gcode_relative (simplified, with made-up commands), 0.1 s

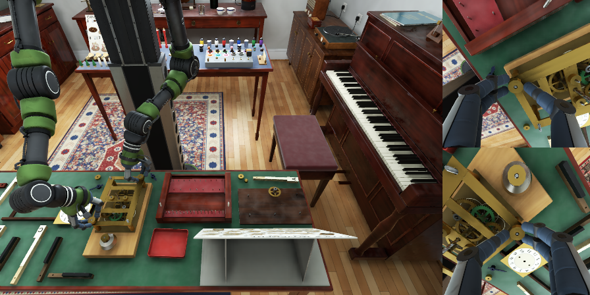R 579 -55 906, 0 0 -100, 78 -62 0, 19, tips 0 -19 144, 12 17 146, -12 16 146. L 393 70 907, 0 0 -100, 85 -53 0, 23, tips 0 21 145, 12 -19 146, -12 -20 147. Base. Camera 981 401 1655, -71 0 -71, 1 100 -1

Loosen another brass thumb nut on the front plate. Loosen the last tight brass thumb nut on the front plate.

T1 G91 G1 X1.0 Y0.7 Z-0.1 A0.0 B0.0 C-3.6 S16.4
T2 G91 G1 X-0.6 Y-0.4 Z-0.2 A-0.3 B0.4 C-3.6 S24.7
